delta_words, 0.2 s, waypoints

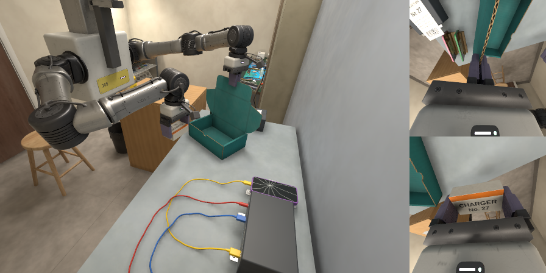R -87 377 592, 0 100 0, -56 0 -83, 85. L 135 263 786, 0 100 0, -76 0 -65, 2. Base. Camera 1336, 3 57 82, 100 -5 0

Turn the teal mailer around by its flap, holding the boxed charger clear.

R right 9 away 12 ccw 1 close 3 L right 5 away 16 ccw 1 close 2 B500497492
